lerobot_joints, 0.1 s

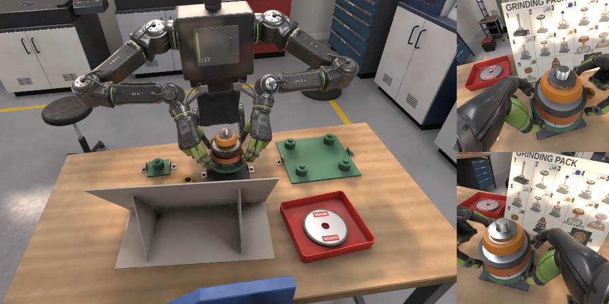R joints 66 49 -80 126 36 -65 99, 454 -74 94, 4 47 -88, 99 -11 -1, 65, tips 13 7 124, 23 88 125, 6 85 125, -10 40 65, -21 39 58. L joints 66 43 -80 124 34 -68 101, 455 41 93, 4 -47 -88, -99 -10 1, 65, tips 15 -7 124, 23 -87 125, 6 -86 126, -9 -40 65, -21 -39 59. Torso joints 463. Base. Camera 1176 -69 723, -75 6 -66, 12 99 -4
{"right_j1.pos": 66.2, "right_j2.pos": 48.8, "right_j3.pos": -80.0, "right_j4.pos": 126.3, "right_j5.pos": 36.1, "right_j6.pos": -65.1, "right_j7.pos": 99.4, "right_grip.pos": 68, "right_thumb_x.pos": 12.8, "right_thumb_y.pos": 6.9, "right_thumb_z.pos": 124.1, "right_index_x.pos": 22.9, "right_index_y.pos": 88.5, "right_index_z.pos": 125.2, "right_middle_x.pos": 6.1, "right_middle_y.pos": 85.3, "right_middle_z.pos": 125.5, "right_ring_x.pos": -9.6, "right_ring_y.pos": 40.4, "right_ring_z.pos": 64.7, "right_little_x.pos": -20.8, "right_little_y.pos": 39.1, "right_little_z.pos": 58.4, "left_j1.pos": 65.7, "left_j2.pos": 42.7, "left_j3.pos": -79.7, "left_j4.pos": 124.5, "left_j5.pos": 34.3, "left_j6.pos": -68.3, "left_j7.pos": 100.8, "left_grip.pos": 68, "left_thumb_x.pos": 14.7, "left_thumb_y.pos": -6.7, "left_thumb_z.pos": 124.4, "left_index_x.pos": 23.5, "left_index_y.pos": -87.4, "left_index_z.pos": 125.0, "left_middle_x.pos": 6.1, "left_middle_y.pos": -86.1, "left_middle_z.pos": 125.5, "left_ring_x.pos": -9.5, "left_ring_y.pos": -40.3, "left_ring_z.pos": 64.9, "left_little_x.pos": -21.2, "left_little_y.pos": -39.5, "left_little_z.pos": 58.7, "t1.pos": 463.2, "forward.pos": 0.0, "left.pos": 0.0, "turn_left.pos": 0.0}

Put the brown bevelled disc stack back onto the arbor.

{"right_j1.pos": 65.9, "right_j2.pos": 51.2, "right_j3.pos": -79.6, "right_j4.pos": 126.4, "right_j5.pos": 37.2, "right_j6.pos": -63.3, "right_j7.pos": 97.9, "right_grip.pos": 71, "right_thumb_x.pos": 13.3, "right_thumb_y.pos": 5.4, "right_thumb_z.pos": 124.1, "right_index_x.pos": 22.9, "right_index_y.pos": 89.8, "right_index_z.pos": 125.1, "right_middle_x.pos": 6.1, "right_middle_y.pos": 87.5, "right_middle_z.pos": 125.5, "right_ring_x.pos": -9.6, "right_ring_y.pos": 40.4, "right_ring_z.pos": 64.6, "right_little_x.pos": -21.4, "right_little_y.pos": 39.0, "right_little_z.pos": 58.9, "left_j1.pos": 65.4, "left_j2.pos": 44.9, "left_j3.pos": -79.3, "left_j4.pos": 124.8, "left_j5.pos": 35.1, "left_j6.pos": -66.8, "left_j7.pos": 99.6, "left_grip.pos": 70, "left_thumb_x.pos": 15.0, "left_thumb_y.pos": -6.6, "left_thumb_z.pos": 124.3, "left_index_x.pos": 23.7, "left_index_y.pos": -87.8, "left_index_z.pos": 125.0, "left_middle_x.pos": 6.1, "left_middle_y.pos": -88.6, "left_middle_z.pos": 125.5, "left_ring_x.pos": -9.5, "left_ring_y.pos": -40.4, "left_ring_z.pos": 66.6, "left_little_x.pos": -21.1, "left_little_y.pos": -39.5, "left_little_z.pos": 59.3, "t1.pos": 463.2, "forward.pos": -0.1, "left.pos": -0.1, "turn_left.pos": 0.0}
